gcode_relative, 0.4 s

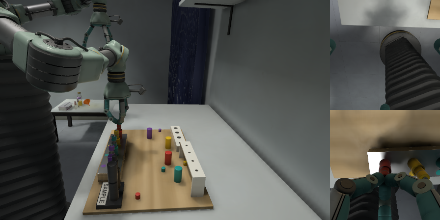R 365 -368 111, 1 -1 -100, -90 -44 0, 1, tips 0 -10 146, 7 4 145, -7 4 144. L 450 -24 361, 0 0 -100, 0 -100 0, 142, tips 0 82 147, 71 -41 147, -71 -41 147. Base. Camera 76 -1011 400, 58 74 -33, 79 -61 4

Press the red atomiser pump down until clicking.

T1 G91 G1 X1.9 Y-0.7 Z12.0 A-0.2 B-0.5 C-0.1 S10.7
T1 M100 (index) 3.1 1.5 1.9
T1 M100 (middle) -3.2 1.6 1.9
T2 G91 G1 X0.6 Y0.0 Z-0.3
